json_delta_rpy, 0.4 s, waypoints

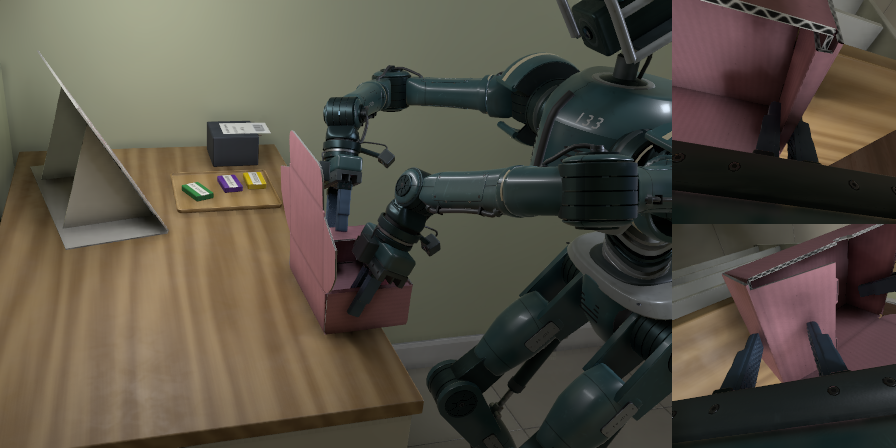R 486 -86 883, 15 53 -84, -5 85 53, 49. L 510 117 847, 43 2 -91, -5 100 0, 9. Base. Camera 838 1043 1464, -27 -86 -44, -96 26 7

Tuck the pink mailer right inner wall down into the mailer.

{"right": {"position": {"x": 0.6, "y": 1.9, "z": -17.0}, "rotation": {"roll": -11.5, "pitch": -0.5, "yaw": 0.0}, "grip": 0.40}, "left": {"position": {"x": -0.1, "y": 0.3, "z": -5.0}, "rotation": {"roll": 0.2, "pitch": 0.0, "yaw": -0.1}, "grip": 0.06}, "base": {"forward": 0.0, "left": -0.2, "turn_left": 0.0}}
